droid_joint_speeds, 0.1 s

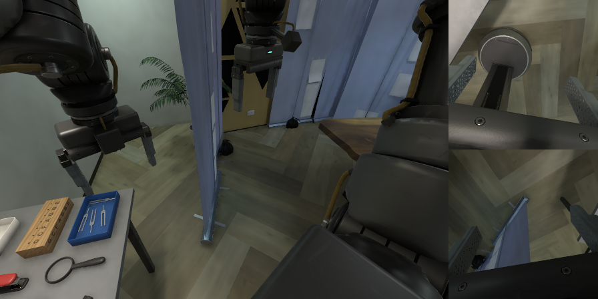R joints -10 143 29 107 -80 53 131, 396 -411 568, 0 0 -100, 0 100 0, 110. L joints 145 -15 -120 83 -46 57 -163, 450 -88 488, 0 0 -100, 0 -100 0, 110. Torso joints 834. Base. Camera 116 -59 745, 60 -53 -60, -67 -75 0

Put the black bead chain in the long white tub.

[-0.05, 0.02, 0.01, -0.03, 0.02, 0.00, 0.01, 0.00, -0.02, -0.02, -0.03, -0.04, 0.00, 0.02, -0.02, 0.00, 0.000, 0.037, 0.001, 0.51]
